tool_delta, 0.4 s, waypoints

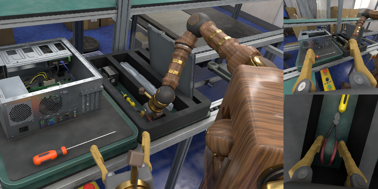R 116 763 876, -25 89 37, 83 0 56, 43. L 13 434 395, -22 7 97, 94 -26 23, 100. Camera 788, 8 59 80, 99 -13 0

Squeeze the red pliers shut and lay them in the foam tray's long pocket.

R497500505500500500490 L500500500500500500500
